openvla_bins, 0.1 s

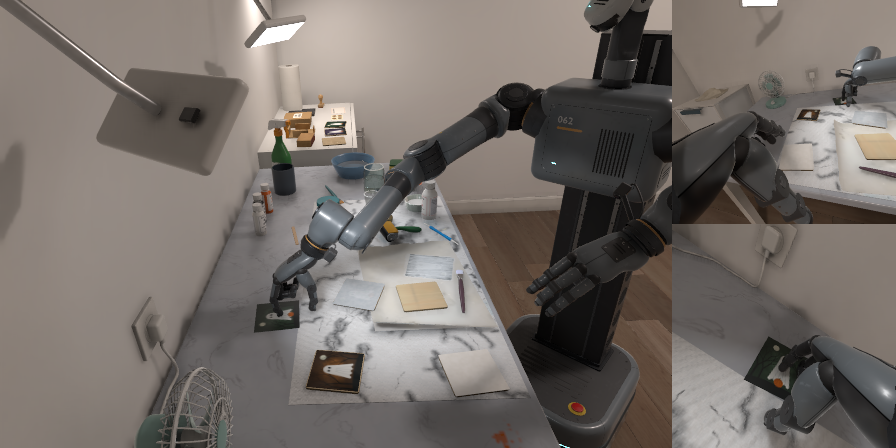R -92 187 1037, 11 93 35, -99 10 5, 37, tips 17 10 123, 27 82 125, 6 44 74, -13 40 66. L 394 110 805, -30 67 68, 85 -14 50, 96, tips 17 13 122, 29 -106 123, 6 -107 125, -18 -107 121. Camera 661, -6 -88 -47

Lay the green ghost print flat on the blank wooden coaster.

131 128 128 128 128 128 99 128 129 128 128 126 128 128 128 128 128 128 128 128 128 128 128 128 128 255 128 128 128 128 128 128 128 128 128 128 128 128
